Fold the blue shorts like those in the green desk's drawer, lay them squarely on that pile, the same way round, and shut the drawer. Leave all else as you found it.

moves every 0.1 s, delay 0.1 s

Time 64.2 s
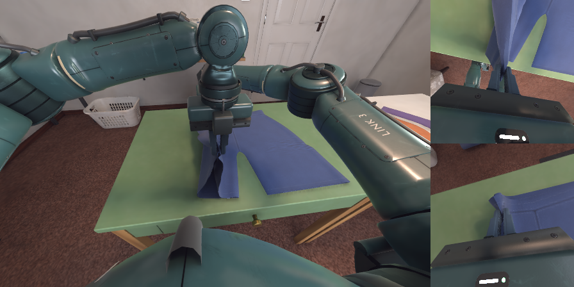C543 R494583405495582557600499509008e548530320 L502563310500600500599500514011e428521301 E491543

B500472500
B500468499
B500466499
B500464500
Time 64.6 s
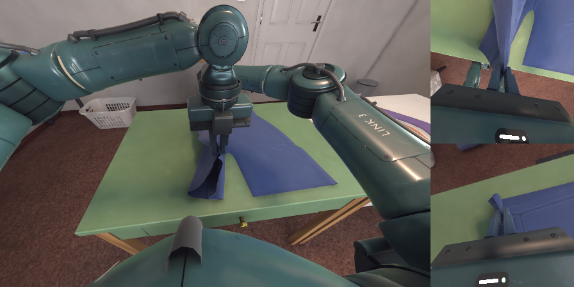C543 R494583405495582557600499509008e547530320 L502563310500600500599500514011e427521300 E491543

B500463500
B500463500
B500464499
B500465500
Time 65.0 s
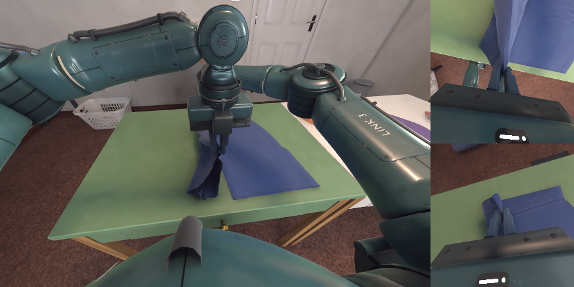C543 R494583405495582557600499509008e547530320 L502563310500600500599500514011e427521300 E491543

B500468500
B500471500
B500475499
B500480499
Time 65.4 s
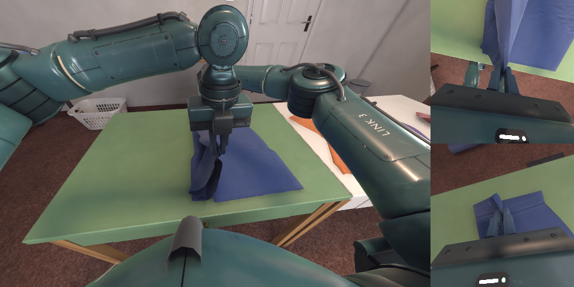C543 R494583405495582557600499509008e547530320 L502563310500600500599500514011e427521300 E491543

B500486500
B500491500
hold
hold
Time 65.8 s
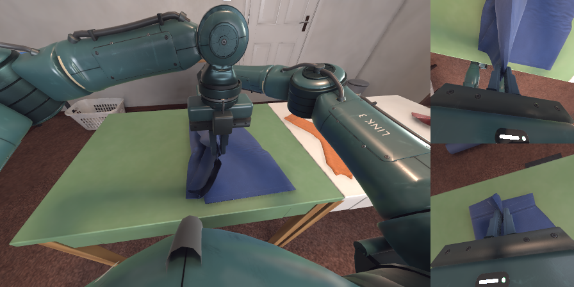C543 R494583405495582557600499509008e548530320 L502563310500600500599500514011e428521301 E491543

hold
hold
hold
hold
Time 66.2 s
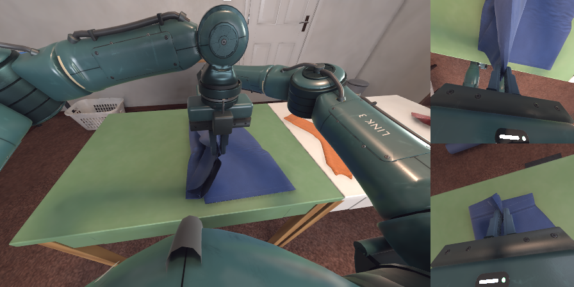C543 R494583405495582557600499509008e548530320 L502563310500600500599500514011e429521301 E491543

hold
hold
hold
hold
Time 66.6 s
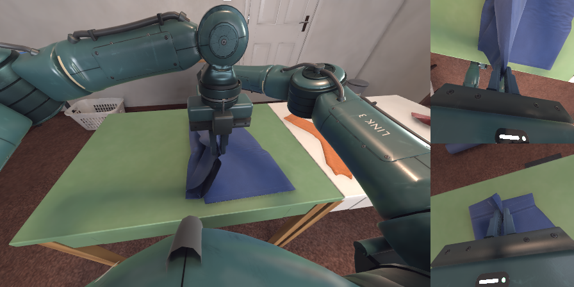C543 R494583405495582557600499509008e548530320 L502563310500600500599500514011e429521301 E491543

hold
hold
hold
hold
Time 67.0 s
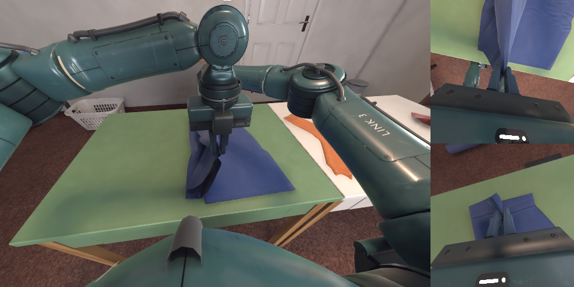C543 R494583405495582557600499509008e548530320 L502563310500600500599500514011e429521301 E491543

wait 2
R503502500500499500500 L501502500
R506505501499498501500 L501505500
R509507502499498502500 L502507500
R508508501499498502500 L502507499
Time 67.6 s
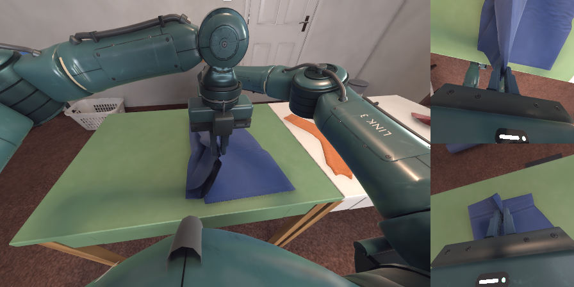C543 R496584406494583556599500511008e550531321 L502564310500600500599500514011e429522301 E491543

R508509501499497501500 L502508499
R508510502499496501500 L502508500
R508511502499497502500 L503509500
R507511502499497502500 L503509499
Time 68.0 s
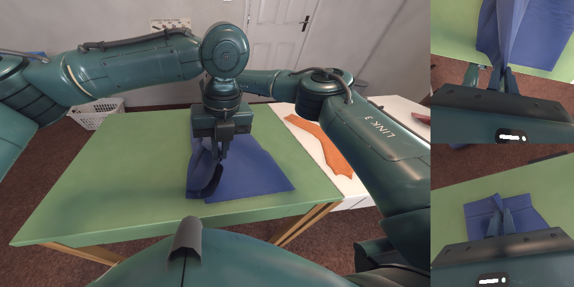C543 R499587406490583555599502515008e554533321 L503567309500600500599500514011e429523301 E491543

R506512502498497502500 L502509499
R506512502499497502500 L502509500
R505512502499497501500 L502509500
R504512503499497501500 L502508500
